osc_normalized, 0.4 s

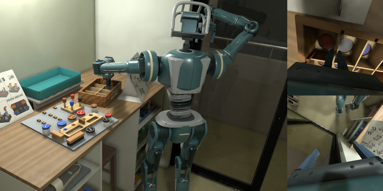R 318 -267 472, 0 0 -100, 0 100 0, 110. L 518 374 58, 0 0 -100, -86 51 0, 15. Base. Camera -1299 623 869, 87 -26 -43, -25 -97 7

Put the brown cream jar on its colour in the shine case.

[0.000, 0.000, 0.000, 0.000, 0.000, 0.000, -1.00, -0.212, 0.101, 0.295, 0.001, -0.003, 0.070, 0.73, 0.000, 0.000, 0.000]
